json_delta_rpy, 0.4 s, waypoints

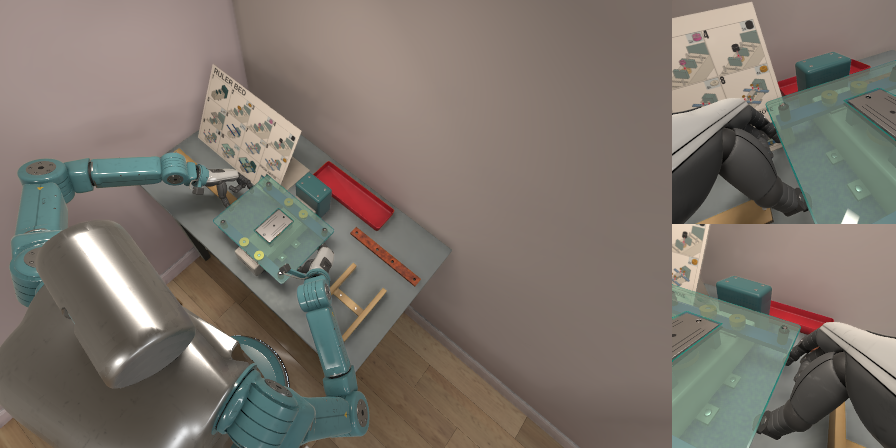R 448 -105 96, 12 50 -86, 97 -22 1, 48, tips 14 4 124, 15 90 126, 6 43 75. L 509 179 98, -10 -50 -86, -98 20 0, 47, tips 10 -4 124, 12 -90 125, 6 -43 72. Base. Camera 109 -297 1120, 42 16 -90, 48 -87 7

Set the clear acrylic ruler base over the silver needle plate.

{"right": {"position": {"x": -3.1, "y": -10.9, "z": 0.0}, "rotation": {"roll": 0.2, "pitch": 0.0, "yaw": 1.0}, "grip": 0.59, "thumb": {"thumb_x": 3.9, "thumb_y": -6.2, "thumb_z": -0.4}, "index": {"index_x": 3.1, "index_y": 5.5, "index_z": 0.5}, "middle": {"middle_x": 0.0, "middle_y": 0.0, "middle_z": -0.2}}, "left": {"position": {"x": 1.4, "y": 9.9, "z": 0.0}, "rotation": {"roll": -0.2, "pitch": -0.1, "yaw": -0.3}, "grip": 0.58, "thumb": {"thumb_x": 4.8, "thumb_y": 5.3, "thumb_z": 0.0}, "index": {"index_x": 3.4, "index_y": -4.1, "index_z": 0.4}, "middle": {"middle_x": 0.0, "middle_y": 0.0, "middle_z": 2.1}}}
